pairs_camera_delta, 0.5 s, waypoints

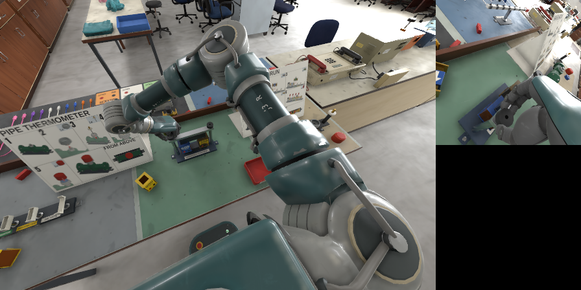R -200 -38 603, 0 54 84, 75 -56 35, 22, tips 16 28 124, 24 65 125, 6 64 125, -10 43 56, -22 41 51. Base. Head -24 57. Camera 657, 0 -54 -84

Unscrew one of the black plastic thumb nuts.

position x=+1 y=-1 z=-1 rotation rx=+0.3 ry=-34.2 rz=-53.5 grip=-15 thumb thumb_x=-1 thumb_y=+16 thumb_z=-5 index index_x=-1 index_y=-6 index_z=-2 middle middle_x=+0 middle_y=-8 middle_z=-3 ring ring_x=+0 ring_y=+0 ring_z=+0 little little_x=+1 little_y=-1 little_z=+1 | base forward=+0 left=+0 turn_left=+0.0
